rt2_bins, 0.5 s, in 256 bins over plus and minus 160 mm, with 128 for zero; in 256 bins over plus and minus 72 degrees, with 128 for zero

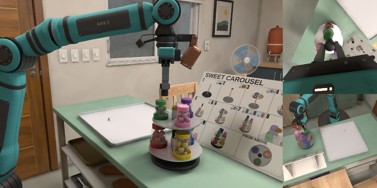R 661 -348 258, 0 1 -100, 43 91 0, 32. Camera 328 -1010 400, 34 91 -23, 94 -35 0

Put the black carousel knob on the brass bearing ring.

0 128 129 128 128 128 128 204
